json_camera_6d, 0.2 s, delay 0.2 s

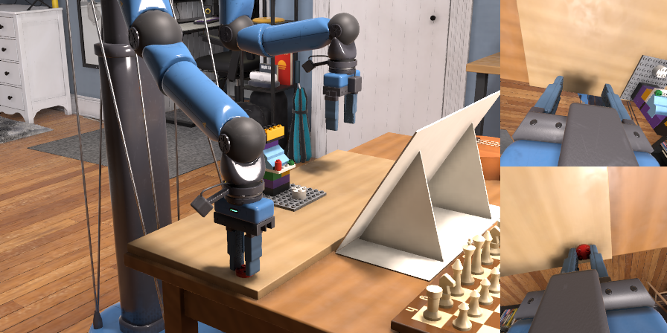R -9 169 1168, 1 95 31, 77 19 -61, 25. L 222 -110 1655, 2 95 31, -62 25 -74, 73. Base. Camera 561, -1 -95 -31
{"right": {"position": [-0.009, 0.169, 1.168], "rotation": [0.633, -0.249, 0.733, 0.774, 0.187, -0.605], "gripper": 0.025}, "left": {"position": [0.222, -0.110, 1.655], "rotation": [0.786, 0.177, -0.592, -0.618, 0.253, -0.744], "gripper": 0.073}, "base": [0.000, 0.000, 0.000]}

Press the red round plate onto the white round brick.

{"right": {"position": [0.006, 0.093, 1.193], "rotation": [0.462, -0.284, 0.840, 0.887, 0.135, -0.443], "gripper": 0.000}, "left": {"position": [0.222, -0.110, 1.655], "rotation": [0.786, 0.177, -0.592, -0.618, 0.253, -0.744], "gripper": 0.073}, "base": [0.000, 0.000, 0.000]}
